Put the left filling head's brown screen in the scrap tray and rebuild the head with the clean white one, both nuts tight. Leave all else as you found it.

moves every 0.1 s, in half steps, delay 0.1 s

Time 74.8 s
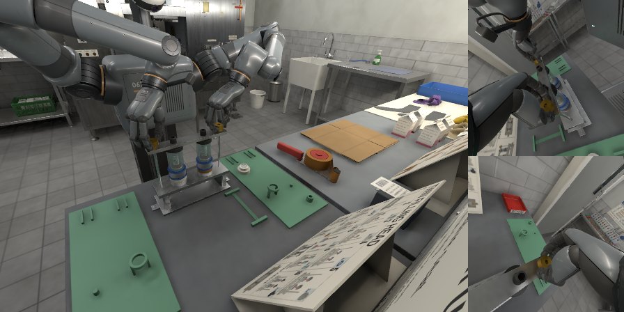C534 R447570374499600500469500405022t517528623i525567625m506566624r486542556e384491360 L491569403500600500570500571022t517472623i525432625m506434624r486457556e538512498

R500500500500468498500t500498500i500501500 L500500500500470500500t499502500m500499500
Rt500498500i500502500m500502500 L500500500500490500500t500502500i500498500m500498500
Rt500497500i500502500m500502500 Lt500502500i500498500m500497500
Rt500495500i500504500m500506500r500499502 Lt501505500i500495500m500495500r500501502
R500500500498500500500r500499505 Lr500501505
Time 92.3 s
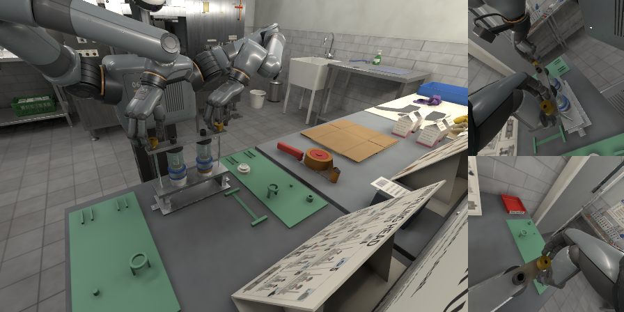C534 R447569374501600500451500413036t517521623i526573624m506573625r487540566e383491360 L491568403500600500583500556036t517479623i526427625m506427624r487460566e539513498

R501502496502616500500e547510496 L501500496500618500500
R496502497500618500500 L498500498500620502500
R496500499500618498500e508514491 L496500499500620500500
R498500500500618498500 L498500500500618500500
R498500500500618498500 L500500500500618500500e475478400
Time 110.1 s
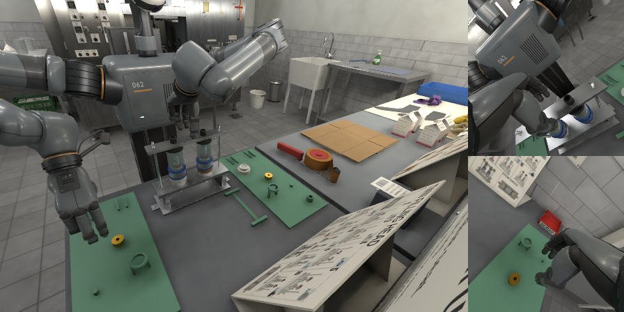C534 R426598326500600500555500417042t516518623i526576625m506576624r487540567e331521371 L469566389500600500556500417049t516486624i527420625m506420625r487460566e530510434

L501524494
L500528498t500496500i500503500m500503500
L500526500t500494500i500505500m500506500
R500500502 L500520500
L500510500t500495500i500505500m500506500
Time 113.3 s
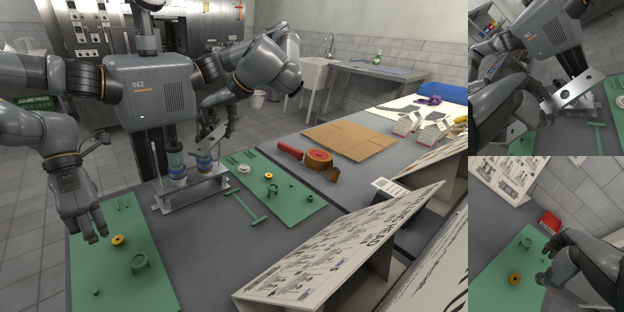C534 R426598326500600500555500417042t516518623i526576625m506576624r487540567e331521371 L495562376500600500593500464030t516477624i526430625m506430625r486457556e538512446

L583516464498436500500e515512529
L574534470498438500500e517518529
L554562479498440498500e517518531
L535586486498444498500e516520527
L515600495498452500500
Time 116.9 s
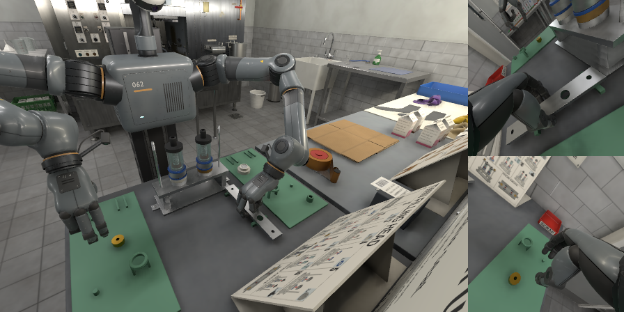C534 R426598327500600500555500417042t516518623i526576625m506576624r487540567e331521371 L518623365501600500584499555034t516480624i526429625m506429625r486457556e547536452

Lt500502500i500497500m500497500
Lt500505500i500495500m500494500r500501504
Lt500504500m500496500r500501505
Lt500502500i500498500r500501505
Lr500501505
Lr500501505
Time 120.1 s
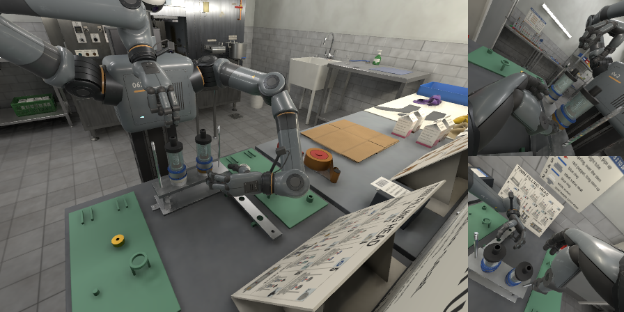C534 R457554380500600500555500417068t516504623i527589625m506589624r487540567e362493364 L493595377439522576578500562061t516492624i527415625m506414624r487460567e537547432

L485504518
L495502507
hold
hold
hold
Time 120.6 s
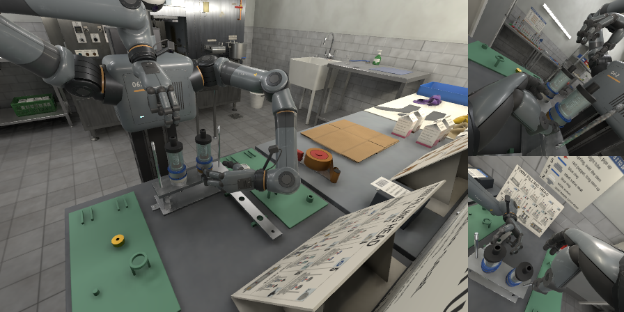C534 R457554380500600500555500417068t516504623i527589625m506589624r487540567e362493364 L490596381439520576578500563061t516492624i527415625m506414624r487460567e539546435

hold
hold
hold
L498502498
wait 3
L494500509
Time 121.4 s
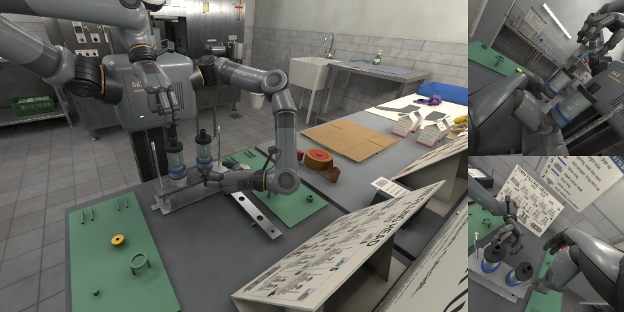C534 R457554380500600500555500417068t516504623i527589625m506589624r487540567e362493364 L490597381439520576578500563061t516492624i527415625m506414624r487460567e539546434

L485502516
L480504523
L477504524
L477504524
L480506523
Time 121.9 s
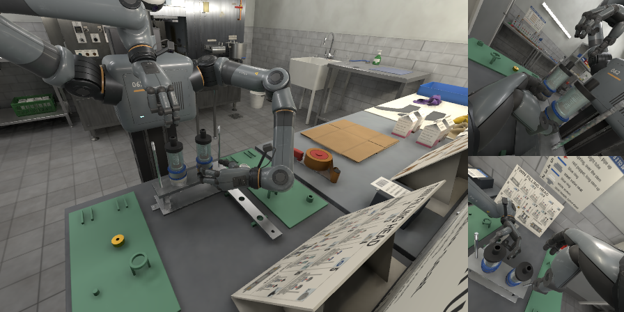C534 R457554380500600500555500417068t516504623i527589625m506589624r487540567e362493364 L486597385439520576578500563061t516492624i527415625m506414624r487460567e541545437

L482506523
L482506523t500497500i500502500m500503500
L484506520t500495500i500504500m500505500
L487504516i500504500
L492502509t500496500i500505500m500505500
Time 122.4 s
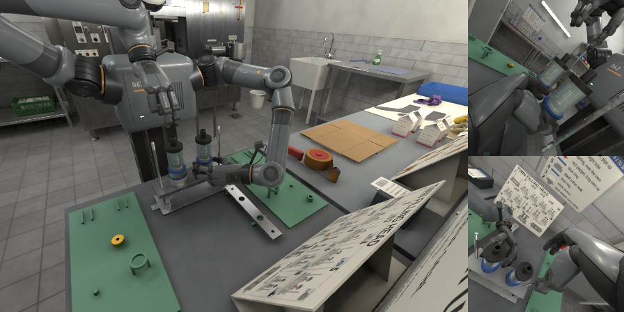C534 R457554380500600500555500417068t516504623i527589625m506589624r487540567e362493364 L481599391439521576578500563057t516490624i527416625m506417624r487460567e543544441

Lt500501500i500505500m500505500
Li500505500m500505500
Lt500499500i500501500m500500501
Lt501494500i500501500m500502500r500500499
Lt501486499i500504499m500505499r500500497
Lt501481497i499508498m500509497
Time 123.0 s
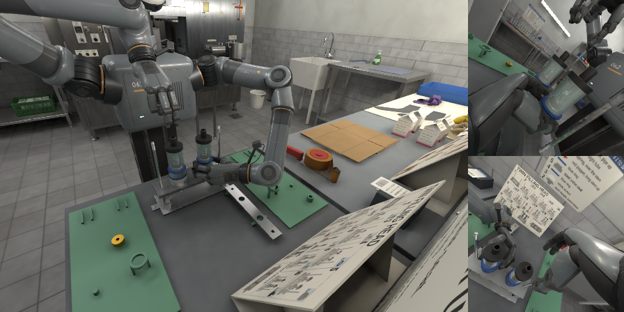C534 R457554380500600500555500416068t516504623i527589625m506589624r487540567e362493364 L480599392439521576578500563051t516489624i526422625m506421625r487460567e543544442

Li499508499r500500497
Lt501482497i499512498m500511497r500500497
Lm500510498r500500497
Lr500500497
Lr500500497
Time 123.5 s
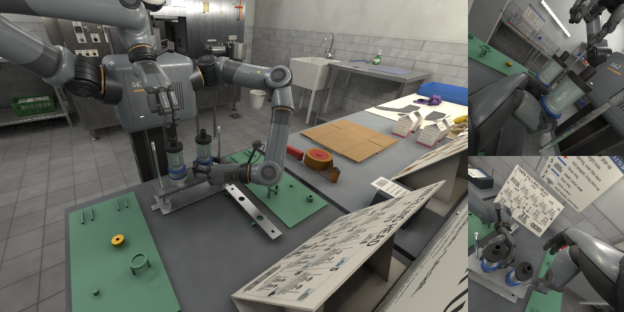C534 R457554380500600500555500417068t516504623i527589625m506589624r487540567e362493364 L480599393439521576578500563046t516485623i526422624m506423624r487460562e543544442

hold
Li499511499r500499497
hold
L500494500
L500488500
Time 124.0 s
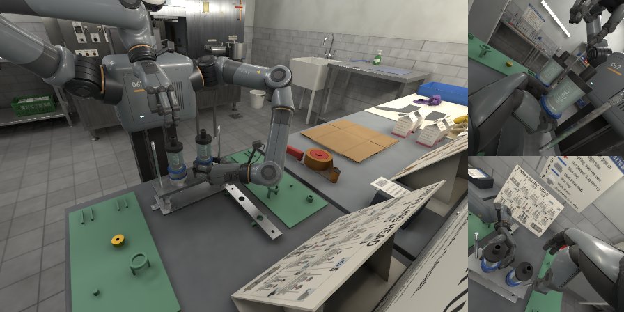C534 R457554380500600500555500417068t516504623i527589625m506589624r487540567e362493364 L480599393439521576578500563046t516485623i526422625m506424624r487459558e543544442

L500482500r500499499
L500478500
L500480500t505481497r500499499
L500482500
L500488500
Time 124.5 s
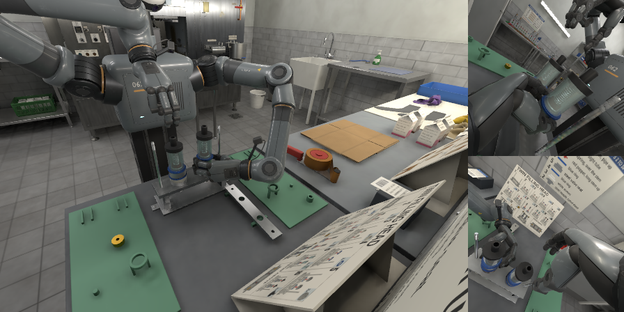C534 R457554380500600500555500417068t516504623i527589625m506589624r487540567e362493364 L480595393439521576578500563046t514486623i526423625m506423624r486458557e544542443

hold
hold
hold
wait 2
L506496491
L514496478
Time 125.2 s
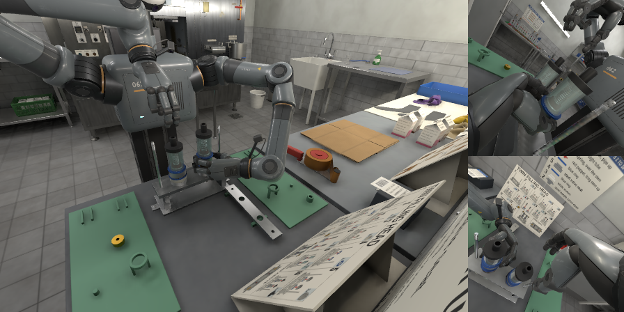C534 R457554380500600500555500417068t516504623i527589625m506589624r487540567e362493364 L480594392439521576578500563046t515486623i526423625m506424624r486457556e544541443

L523494461
L531494449
L538492446500498500500
R500500502 L542492448500492500500
R508502510 L550492456500480500500e497504493
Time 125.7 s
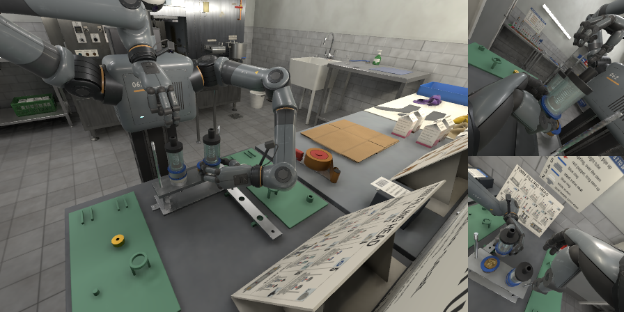C534 R457554380500600500555500416068t516504623i527589625m506589624r487540567e362493364 L488593380438521576577500564046t515486623i526423625m506424624r486457556e540544436

R521504518e532484504 L557492465500470500500t505481497m500509498
R543508532500498500500e564468505 L560492482500462500500
R563514546e592460508 L556494496500458500500
R576524554e613466514 L552496503500456500500
R576536554e616474520 L548494504500456500500
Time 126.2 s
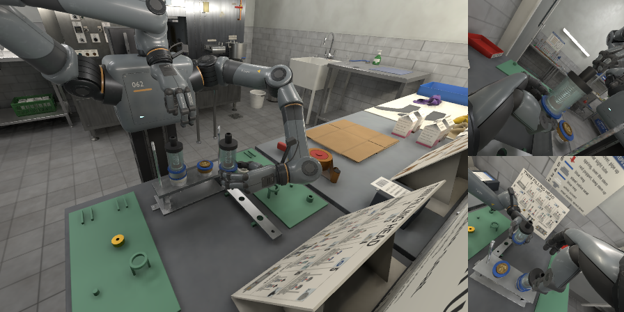C534 R467557387500600500556500417068t516504623i527589625m506589624r487540567e375487365 L502592373417520552553500584046t517486623i526423625m506424624r486457556e543544442

R559558543 L546492504500456500500
R538580527 L544494504500458498500
R516596513 L542494503500458498500
R503602505e565518501 L542494503500456500500
R498596500e559520502 L544494504500456500500
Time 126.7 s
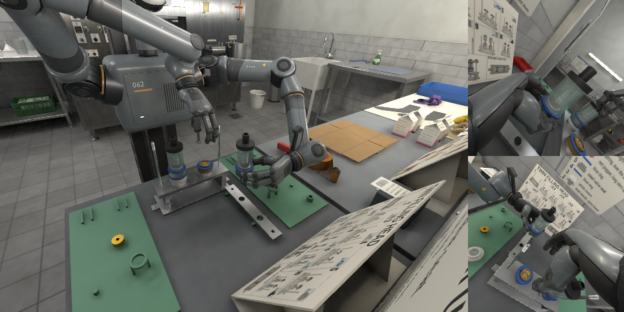C534 R479577395500600500556500417068t516504623i527589625m506589624r487540567e402485368 L514591372403521515515500599046t517486623i526423625m506424624r486457556e549540462

R498584500e555522501 L542494505500458500500
R498560500 L532494504500468500500
R498538502 L520496501500478500500
R498518500 L510498502500488500500
hold
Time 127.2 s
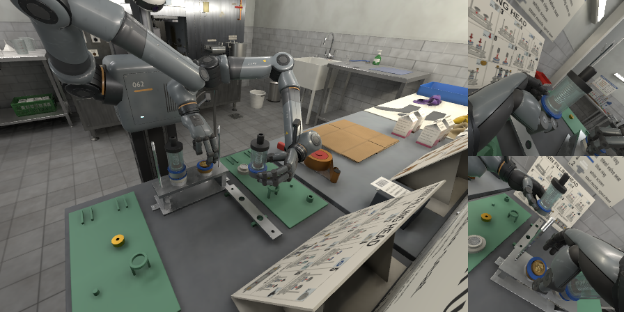C534 R479594395500600500556500417068t516504623i527589625m506589624r487540567e415490368 L523590372403521486485499599046t517486623i526423625m506424624r486457556e550538476

hold
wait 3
L498496500
Lt502481497m500508498
L498496502
hold
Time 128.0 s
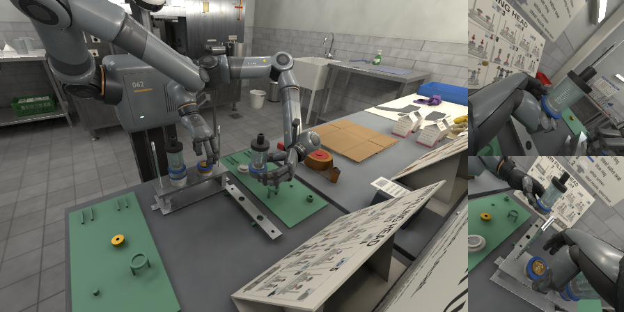C534 R479594395500600500556500417068t516504623i527589625m506589624r487540567e415490368 L523590372403521485485500599046t516486623i526423625m506424624r486457556e550537477

hold
hold
R498508500
R498518498
R498526498
R498528498t500504500i500497500m500497500
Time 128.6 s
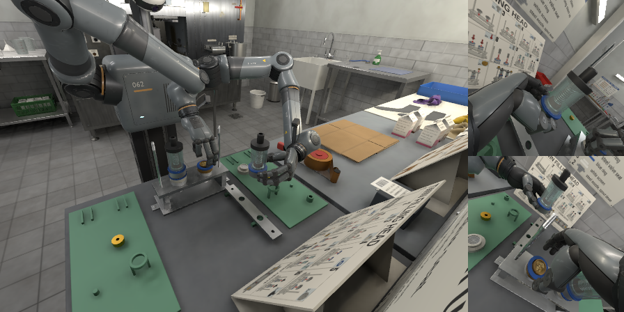C534 R479596395500600500556500417068t516504623i527589625m506589624r487540567e416491368 L523590372403521485485500599046t516486623i526423625m506424624r486457556e550537477

R498524500t500507500i499495500m500495500
R500520502
Rt500506500i499495500m500495500
Rt500505500i500495500m500495500
R498500500t500504500i500495500m500495500
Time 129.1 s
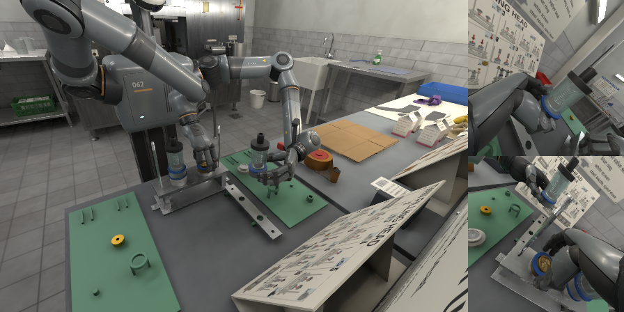C534 R479602394500600500556500417057t516511623i527584625m506584624r487540567e420494368 L523590372403521485485500599046t516486623i526423625m506424624r486457556e550537477

Rt500504500i500495500m500495500 Lt505481497
Rt501500500i500499500m500499500
Rt501504500i500499500m500499500r500500499
Rt501507500i500498500m500498500r500500497
hold
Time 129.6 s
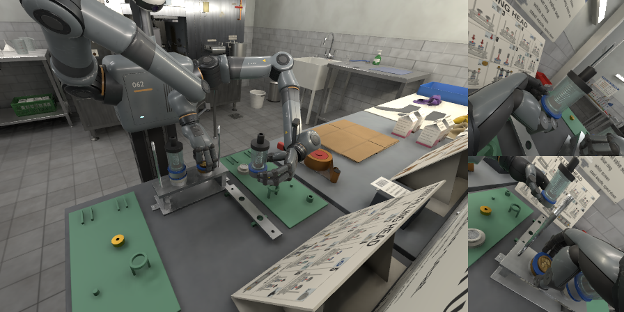C534 R479602394500600500556500417052t517512623i527580625m506580625r487540567e420494368 L523590372403521485485500599046t517486623i526423625m506424624r486457556e550537477

Rt500507500i500497500m500497500r500500497
Ri500496499m500496499r500500497
Rr500500497
Ri500496500r500500497
hold
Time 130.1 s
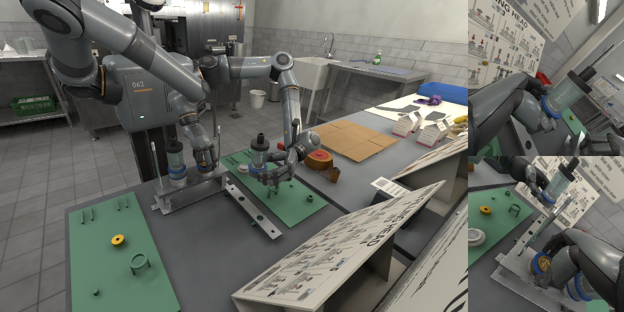C534 R479602394500600500556500417050t517513624i527580624m506580625r487540562e420494368 L523590372403521485485500599046t517486623i526423625m506424624r486457556e550537477

Rt500507499r500501498
R500498502
R500490502
R498480500r500501498 Lt502481497
R498470500
R498458502
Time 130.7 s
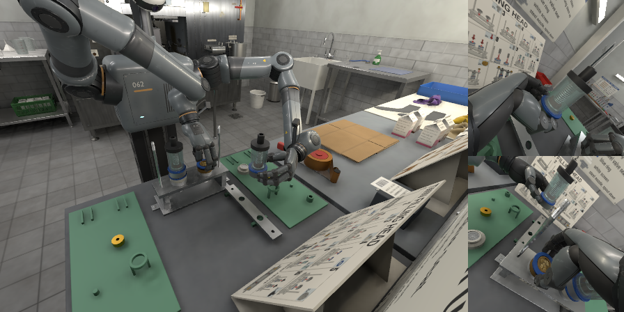C534 R479600394500600500556500417050t516513623i527579625m506580624r487542559e419493368 L523590372403521485485500599046t517486623i526423625m506424624r486457556e550537477

R500438502
R500418502e444468504
R500404502e438468505
R497400504e437474503
R494404499e439480501
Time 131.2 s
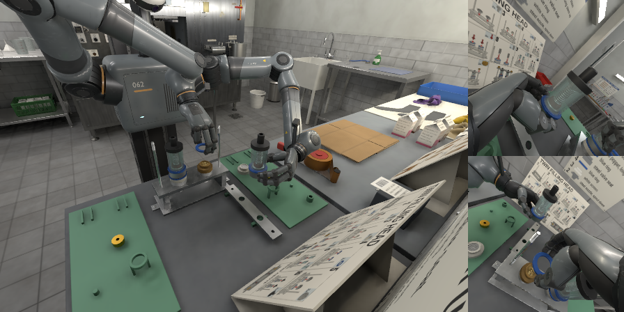C534 R479582394500600500556500417050t516513623i527579625m506580624r487542557e406486368 L523590372403521485485500599046t516486623i526423625m506424624r486457556e550537477

R489414494e441488500
R471440481e435498491
R453466467e424508483 Lt505481497
R438486459e414518479 L498496500
R433498454e410526480
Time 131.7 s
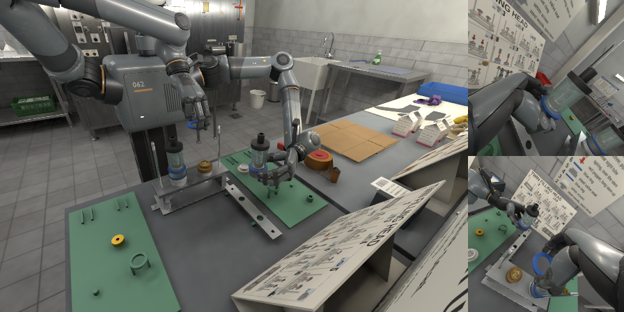C534 R474563391500600500556500417050t516513623i527579625m506580624r487542557e388484367 L523590372403521485485500599046t516486623i526423625m506424624r486457556e550537477

R439502457e413530485
R451502465e430528492
R471508481
R487514494
R498510500 L502498502
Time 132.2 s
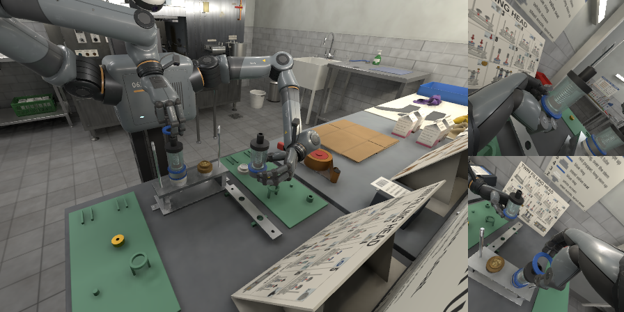C534 R459563381501600500556500417050t516513623i527579625m506580624r487542557e368491363 L523589372403521485485500599046t517486623i526423625m506424624r486457556e550537477

hold
hold
L498498500
hold
hold
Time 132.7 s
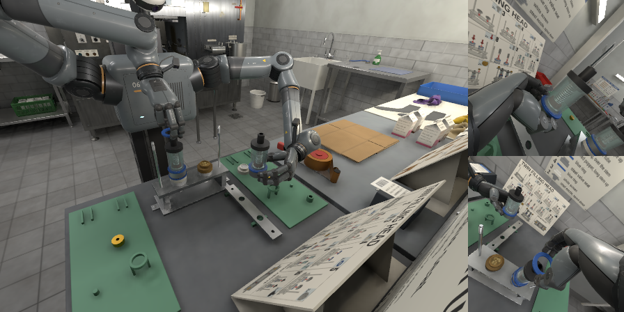C534 R459564381500600500556500417050t516513623i527579625m506580624r487542557e368491363 L523590372403521485485500599046t517486623i526423625m506424624r486457556e550537477

hold
R498510500
R498524500 Lt502481497
R498536502
R500540500
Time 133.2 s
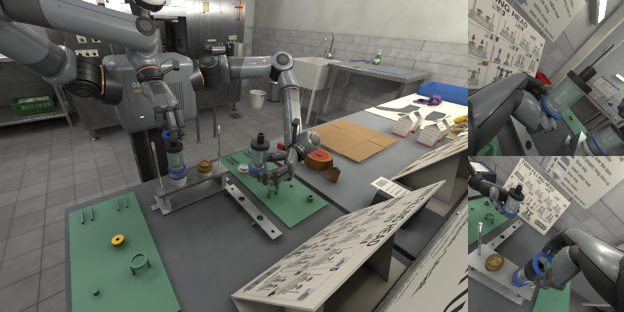C534 R459567381500600500556500417050t516513623i527579625m506580624r487542557e369491363 L523590372403521485485500599046t517486623i526423625m506424624r486457556e550537477

R500532500
R500522502
R498512502
hold
hold
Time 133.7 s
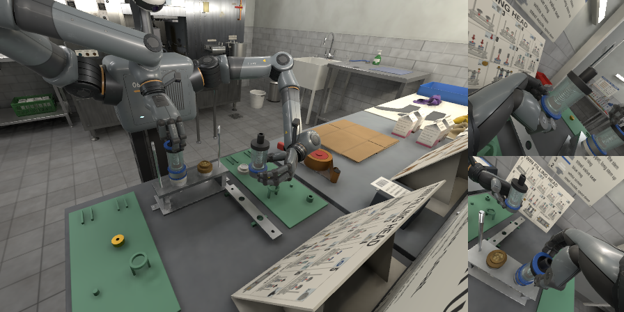C534 R459574381500600500556500417050t516513623i527579625m506580624r487542557e373492361 L523590372403521485485500599046t515486623i526423625m506424624r486457556e550537477

hold
Rt500504500i500498500m500499500 Lt505481497
Rt500501500i500499500m500499500
Rt500499500i500501500m500501500
Rt500498500i500502500m500502500
Rt500498500i500503500m500503500
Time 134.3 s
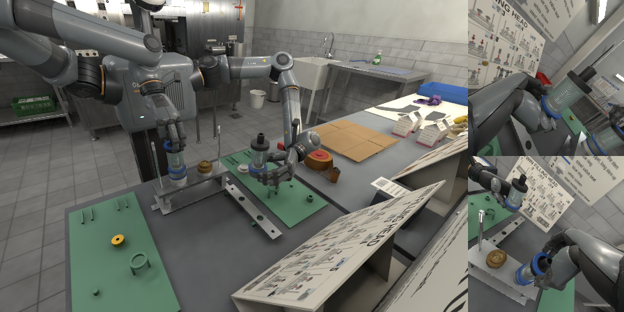C534 R459574381500600500556500417053t516512624i527581625m506581625r487542557e373492361 L523590372403521485485500599046t517486623i526423625m506424624r486457556e550537477

Rt500497500i500503500m500503500
Ri500503500r500499501
Rm500502500r500499505
Rt501499500r500498506
Rr500499506
Rr500499505
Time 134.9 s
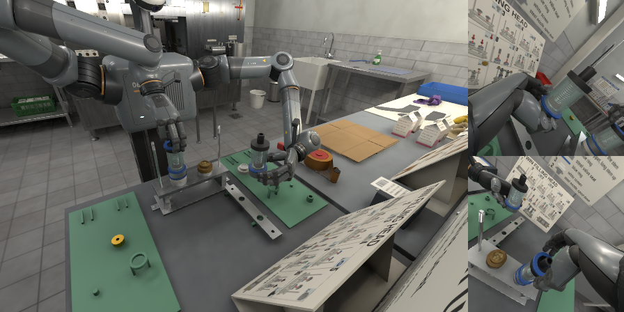C534 R459574381500600500556500417059t516509624i527584625m506584625r487540562e373492361 L523590372403521485485500599046t517486623i526423625m506424624r486457556e550537477

Rr500500503
Rr500500502
hold
hold
R500486500t500498500i500503500m500503500
R500472502
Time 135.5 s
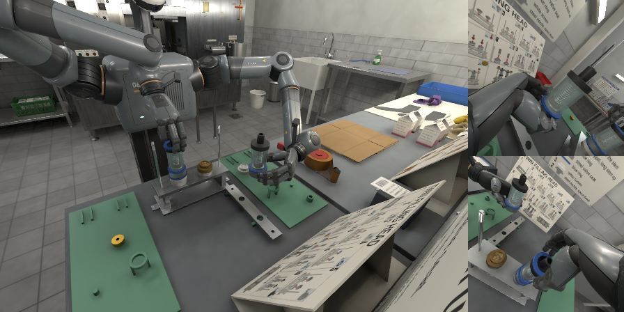C534 R459574381500600500556500417059t517509624i527584625m506585625r487540566e373492361 L523590372403521485485500599046t517486623i526423625m506424624r486457556e550537477

R503456505t500498500m500502500e485488514 Lt503481497
R512446512e497482518
R534458526e536474516
R556480542e576470515
R572496551e602470520
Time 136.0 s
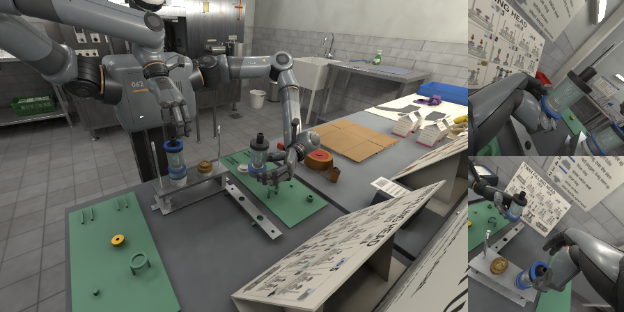C534 R464564384500600500556500417064t517507624i527587625m506587625r487540566e373489364 L522589372403521485485500599046t516486623i526423625m506424624r486457556e550537477

R576508554e605476525
R556530542e590488522
R532554528
R512580510
R504598501
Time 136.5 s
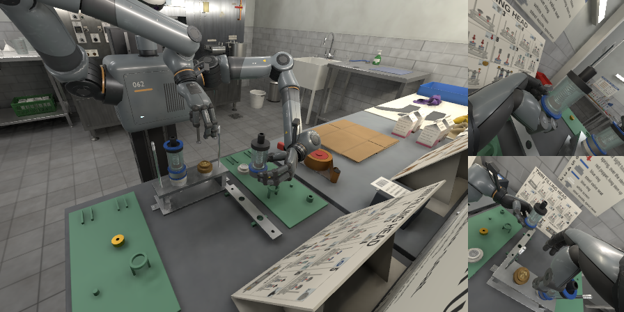C534 R479572395500600500556500417064t517507624i527587625m506587625r487540566e399484369 L523590372403521485485500599046t516486623i526423625m506424624r486457556e550537477

R500600500
R500590502e558524504
R498564502e544516506
R498538502e526512503
R498516500e512506500
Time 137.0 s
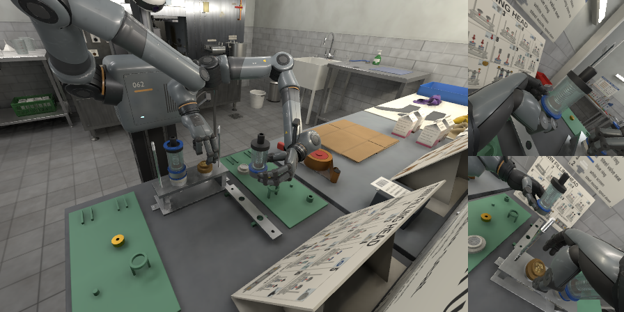C534 R479594395500600500556500417064t517507624i527587625m506587625r487540566e414490368 L523590372403521485485500599046t516486623i526423625m506424624r486457556e550537477

hold
hold
hold
hold
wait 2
R498498502
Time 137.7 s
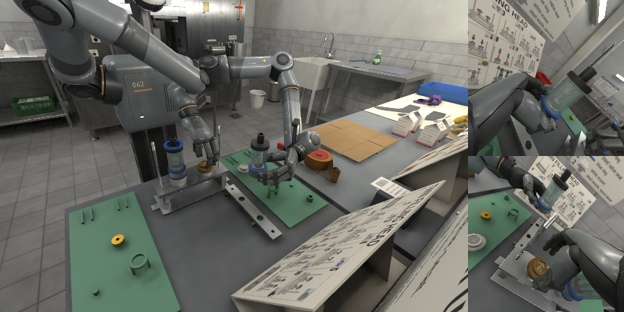C534 R479596395500600500556500417064t517507624i527587625m506587625r487540566e416491368 L523590372403521485485500599046t516486623i526423625m506424624r486457556e550537477

hold
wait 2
R498508500
R496518497
R497526495
R498528498t500503500i500498500m500497500
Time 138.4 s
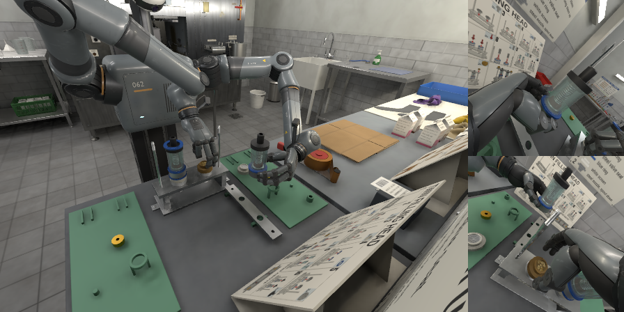C534 R479597395500600500556500417064t517507624i527587625m506587625r487540566e417491368 L523590372403521485485500599046t516486623i526423625m506424624r486457556e550537477

R498526500t500505500i500496500m500495500
R498520500t500505500m500495500
R498512502t500505500i500496500m500495500
Rt500504500i500496500m500495500
Rt500504500i500496500m500495500
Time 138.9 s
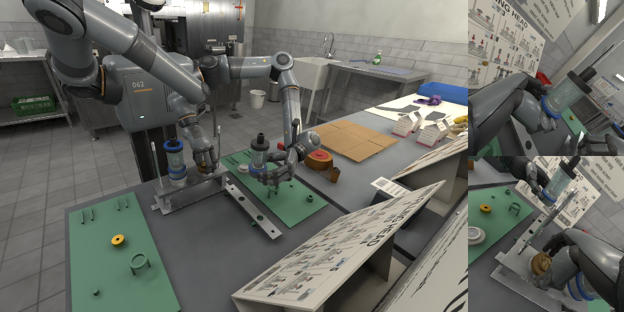C534 R479603394500600500556500417054t517512624i527583625m506582625r487540566e421494368 L523590372403521485485500599046t516486623i526423625m506424624r486457556e550537477

R500498500t500504500i500495500m500495500
Rt500504500i500495500m500495500
Rt500499500i500495500m500501500
Rt500502500i500499500m500499500
Rt500508499i500498499m500497499r500500499
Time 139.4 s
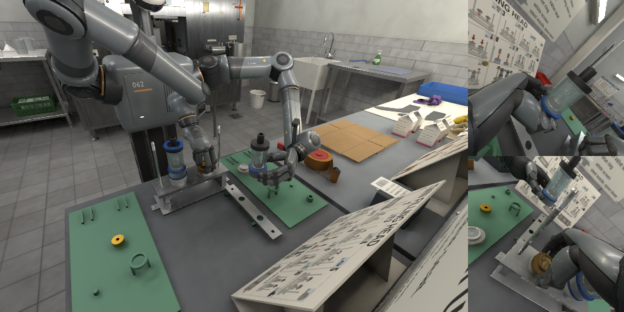C534 R479603394500600500556500417047t517514624i526577625m506577625r487540566e421494368 L523590372403521485485500599046t516486623i526423625m506424624r486457556e550537477

Rt501514498i500496499m500493498r500500497
Rt501514498i500494499
Rt501514498i499493499m500492498r500500497
Ri499492499r500500497
hold
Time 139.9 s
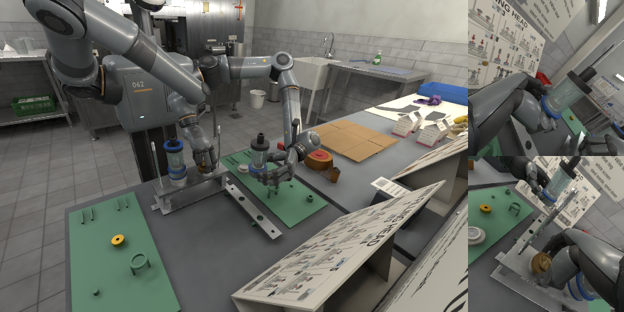C534 R479603394500600500556500417045t517516623i526578625m506577624r487540563e421494368 L523590372403521485485500599046t516486623i526423625m506424624r486457556e550537477

Rr500500497
hold
R498490500r500500497
R498478502
R500466502
